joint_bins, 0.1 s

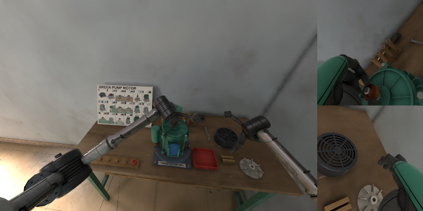R joints 23 40 -21 101 14 -93 69, 502 -352 147, -5 6 -100, 63 -77 -8, 96, tips 15 -37 106, 21 129 107, 3 130 108, -13 131 105, -30 124 84. L joints 47 17 -52 102 17 -80 37, 528 -23 247, 16 0 -99, -93 33 -15, 14, tips 17 -25 107, 17 -66 108, 7 -44 67, -10 -42 60, -22 -40 54. Torso joints 335. Base. Camera 108 10 648, 81 9 -59, 11 -99 0

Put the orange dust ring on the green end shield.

128 128 128 128 128 128 128 255 128 128 128 128 128 128 128 128 128 128 128 128 128 128 128 127 128 128 127 127 129 128 29 128 128 128 128 128 128 128 128 128 128 128 128 128 128 128 128 128 128 128
